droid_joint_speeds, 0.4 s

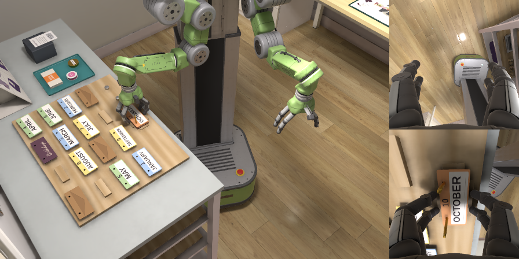R joints 68 -58 53 113 127 138 -57, 150 -366 35, 0 0 -100, -45 89 0, 63, tips 18 -40 147, 18 39 147, -18 39 146, -18 -39 147. L joints 7 -43 84 73 63 -152 146, 394 235 98, 0 0 -100, 0 -100 0, 126, tips 18 74 147, 18 -74 147, -18 -74 147, -18 74 147. Torso joints 699. Base. Camera 1338 -324 1285, -64 11 -76, 20 98 -2

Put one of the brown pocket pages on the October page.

[0.01, -0.04, 0.07, 0.00, -0.05, 0.06, -0.06, 0.46, 0.000, 0.000, 0.000, 0.000, 0.000, 0.000, 0.000, 0.000, 0.000, 0.000, 0.000, 0.000, 0.00, 0.00, 0.00, 0.00, 0.00, 0.00, 0.00, 0.00, 0.000, 0.000, 0.000, 0.000, 0.000, 0.000, 0.000, 0.000, 0.000, 0.000, 0.000, 0.000, 0.000, 0.000, 0.000, 0.000]
